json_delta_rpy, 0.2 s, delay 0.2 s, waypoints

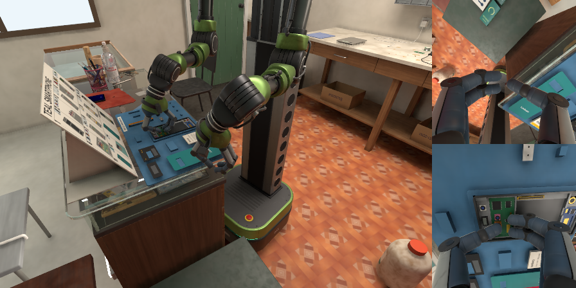R 500 -40 12, -7 2 -100, -98 18 7, 9, tips 0 -12 127, 12 14 131, -12 14 130. L 533 286 57, 0 0 -100, 41 -91 0, 8, tips 0 13 129, 12 -12 131, -12 -11 131. Base. Camera 862 657 501, -54 -60 -59, -73 69 -3

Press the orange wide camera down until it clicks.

{"right": {"position": {"x": -13.7, "y": -14.5, "z": 20.0}, "rotation": {"roll": -0.1, "pitch": 0.7, "yaw": -0.1}, "grip": 0.15, "thumb": {"thumb_x": 0.0, "thumb_y": -10.8, "thumb_z": 7.6}, "index": {"index_x": 0.0, "index_y": 0.1, "index_z": -0.1}, "middle": {"middle_x": 0.0, "middle_y": 0.1, "middle_z": -0.1}}, "left": {"position": {"x": 0.6, "y": 0.2, "z": 0.0}, "grip": 0.07, "thumb": {"thumb_x": 0.0, "thumb_y": 0.0, "thumb_z": -0.1}, "index": {"index_x": 0.0, "index_y": 0.3, "index_z": -0.2}, "middle": {"middle_x": 0.0, "middle_y": -0.3, "middle_z": 0.2}}, "base": {"forward": -0.2, "left": 0.1, "turn_left": 0.0}}
